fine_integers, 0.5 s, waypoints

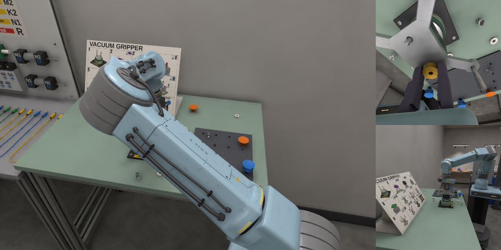R 558 -284 136, 0 -1 -100, 0 -100 1, 22. Base. Camera 149 261 651, 35 -70 -62, -89 -46 2
55801,-28447,13633,31291,46,43,2205,0,0,0

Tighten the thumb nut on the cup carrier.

55160,-28217,13829,29988,-9136,99,1220,-5,3,0
